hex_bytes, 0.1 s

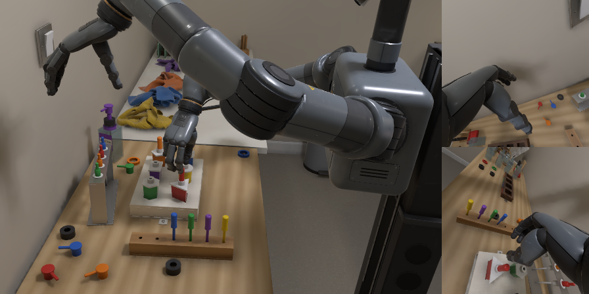R -69 582 990, -3 100 1, -41 -1 -91, 29, tips 16 24 123, 26 70 125, 6 70 125, -13 40 66. L -247 302 806, -1 100 0, 98 0 20, 96, tips 17 13 122, 29 -106 123, 6 -107 125, -18 -107 121. Base. Camera 764, 3 47 88, 100 -6 0

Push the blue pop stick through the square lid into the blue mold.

86690C82280980E801B3B800800800800800800800800800800800800800800800800800800000800800800800800800800800800800800800800800800
